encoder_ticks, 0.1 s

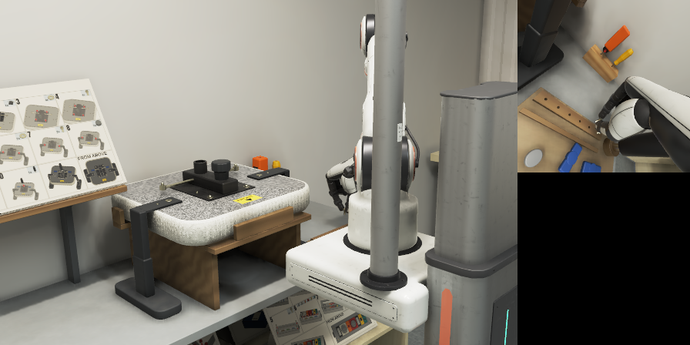R joints 51 38 108 90 26 -148, 529 -432 92, 4 -20 -98, 100 -4 5, 0, tips 21 53 176, 23 81 178, 9 63 94, -14 59 84, -31 58 76. Torso joints 542. Base. Camera -692 1026 748, 72 -64 -27, -67 -74 -3
2625,2484,3278,3067,2340,366,0,21,53,176,23,81,178,9,63,94,-14,59,84,-31,58,76,542,0,0,2048

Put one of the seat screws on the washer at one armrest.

2614,2413,3308,2920,2375,470,0,22,59,175,24,76,176,9,62,94,-15,60,84,-30,58,76,542,0,0,2048
